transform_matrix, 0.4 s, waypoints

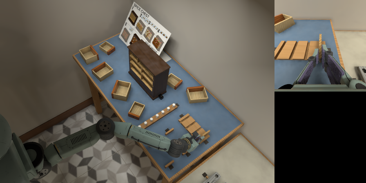R 1016 -315 45, 82 1 -57, 1 -100 0, 7. Base. Camera 386 -595 1339, 34 47 -82, 81 -58 0
matrix: 0.571 0.007 0.821 1.016 0.002 -1.000 0.007 -0.315 0.821 -0.002 -0.571 0.045; gripper: 0.007
base: 0.000 0.000 0.000

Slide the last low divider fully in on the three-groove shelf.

matrix: 0.571 0.007 0.821 1.014 0.002 -1.000 0.007 -0.315 0.821 -0.002 -0.571 0.074; gripper: 0.000
